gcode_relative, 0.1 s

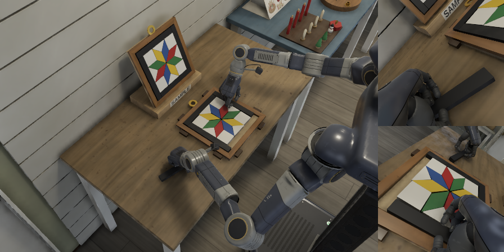R 554 -104 23, -16 -6 -99, -1 100 -6, 13, tips 17 27 107, 18 64 109, 6 45 65, -10 42 58, -22 41 52. L 536 279 7, 0 0 -100, -96 28 0, 12, tips 17 -28 107, 18 -65 108, 6 -44 74, -10 -40 66, -21 -39 59. Base. Camera 61 823 1243, 38 -46 -80, -78 -63 0

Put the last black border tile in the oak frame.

T1 G91 G1 X0.1 Y0.0 Z1.6 A0.0 B0.0 C0.0 S19.2
T1 M100 (thumb) -1.0 -1.9 0.0
T1 M100 (index) -1.0 2.7 0.0
T1 M100 (middle) 0.0 -1.1 2.0
T1 M100 (ring) 0.4 0.6 1.5
T1 M100 (little) -0.6 0.5 1.7
T2 G91 G1 X0.0 Y0.0 Z0.0 A0.0 B0.0 C0.0 S8.1
T2 M100 (index) 0.4 1.3 0.0
